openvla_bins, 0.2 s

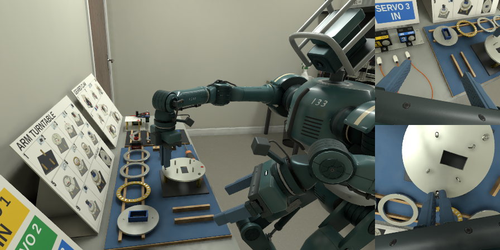R -73 124 793, -3 94 35, 63 29 -72, 8. L 81 160 496, -74 48 47, 35 -32 88, 91. Base. Camera 495, 3 -93 -36

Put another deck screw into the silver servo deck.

129 131 129 128 126 127 0 128 128 128 128 128 128 211 128 128 128
